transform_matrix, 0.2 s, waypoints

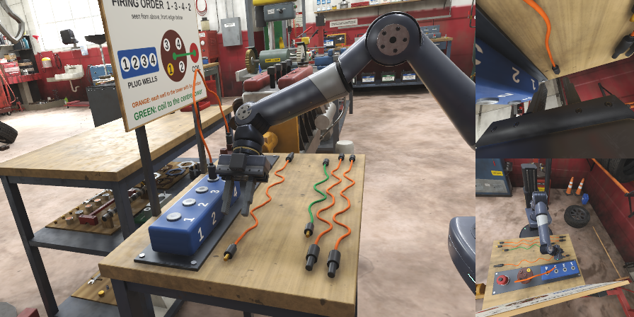R 646 74 875, 14 69 -71, -98 19 0, 34. Camera 488 740 1221, 20 -93 -32, -98 -17 -10
matrix: -0.137 -0.981 0.139 0.646 -0.693 0.195 0.694 0.074 -0.708 -0.002 -0.706 0.875; gripper: 0.034

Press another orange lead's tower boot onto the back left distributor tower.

matrix: -0.137 -0.981 0.139 0.651 -0.693 0.195 0.694 0.106 -0.708 -0.001 -0.707 0.855
